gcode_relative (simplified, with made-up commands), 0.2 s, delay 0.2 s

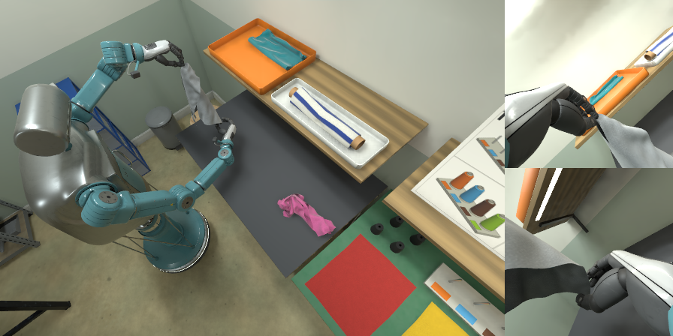R 627 35 149, -4 100 -7, 100 4 1, 25, tips 16 27 124, 21 67 125, 4 68 125. L 564 58 522, 47 -4 -88, -88 8 -47, 0, tips 14 -45 122, 23 -52 124, 4 -53 124. Base. Camera 367 -798 1073, 21 47 -86, 79 -59 -13

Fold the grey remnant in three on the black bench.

T1 G91 G1 X0.0 Y0.0 Z0.7 A0.0 B0.0 C0.0 S5.7
T1 M100 (thumb) 0.8 8.9 -2.4
T1 M100 (index) -0.3 -6.9 -1.2
T1 M100 (middle) 0.0 -4.7 -0.5
